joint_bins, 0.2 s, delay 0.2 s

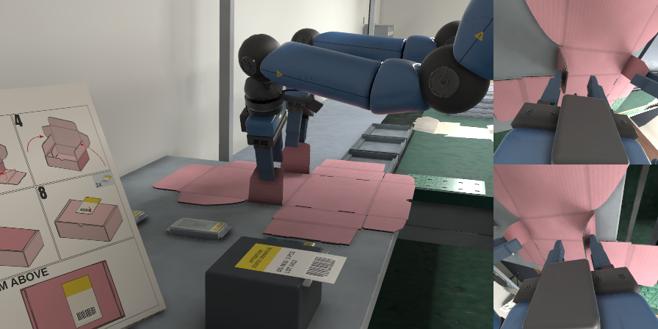R joints -2 32 62 22 -96 -3, 613 -118 75, -5 36 -93, 12 -92 -37, 50. L joints -7 24 75 21 -93 17, 588 71 74, 4 -36 -93, 11 -92 37, 51. Torso joints 739. Base. Camera 158 1086 358, 41 -87 -25, -90 -43 2

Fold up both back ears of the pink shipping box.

121 128 121 124 137 132 135 122 131 116 125 138 131 137 128 128 128 128
